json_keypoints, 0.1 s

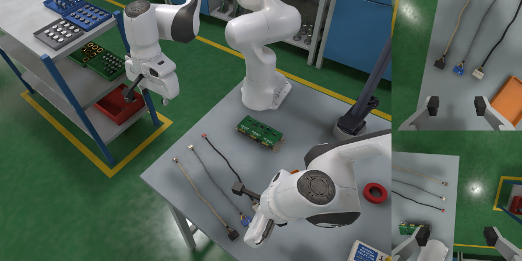R 471 -465 269, 14 5 -99, 13 -99 -3, 80. L 504 -12 122, 9 -39 -92, -96 -26 1, 52. Camera 783 178 912, -36 -52 -77, -72 68 -13
{"right": {"points": [454.3, -470.1, 387.5, 464.8, -415.0, 270.2, 478.2, -514.0, 267.6]}, "left": {"points": [492.4, 34.9, 232.4, 468.9, -21.3, 122.9, 538.6, -2.1, 121.9]}}

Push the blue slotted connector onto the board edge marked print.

{"right": {"points": [454.6, -470.0, 387.6, 464.9, -415.0, 270.3, 478.3, -514.0, 267.6]}, "left": {"points": [506.3, 34.3, 193.1, 471.5, -21.7, 86.5, 543.8, -18.2, 85.7]}}
